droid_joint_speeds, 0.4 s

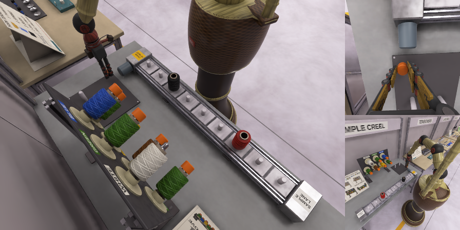R joints 7 44 36 70 0 30 -24, 658 -72 58, 0 0 -100, -30 95 0, 32. Torso joints 440. Base. Camera 617 723 820, -19 -47 -86, -91 41 -2

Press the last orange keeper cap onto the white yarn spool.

[-0.14, -0.43, 0.18, 0.39, -0.01, -0.39, 0.12, 0.86, 0.000, 0.000, 0.000, 0.000]
